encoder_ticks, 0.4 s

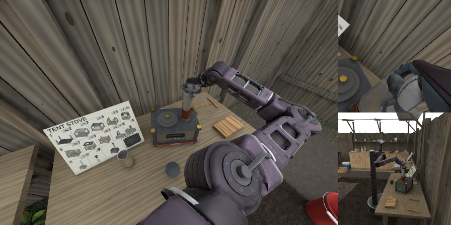R joints 110 120 -95 120 70 -64 24, 315 -510 1080, 13 -4 -99, 91 -38 14, 48, tips 13 8 105, 20 70 105, 6 69 105, -8 35 47, -18 34 43. Torso joints 711. Base. Head -52 46. Camera 99 -68 1434, 43 -55 -72, -79 -62 0
3296,3418,969,3411,2850,1324,2322,48,13,8,105,20,70,105,6,69,105,-8,35,47,-18,34,43,711,0,0,2048,1457,2570

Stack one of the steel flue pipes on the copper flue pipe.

3292,3423,950,3412,2838,1346,2324,34,16,32,101,19,57,104,5,58,103,-8,34,47,-18,35,43,711,0,0,2048,1457,2570
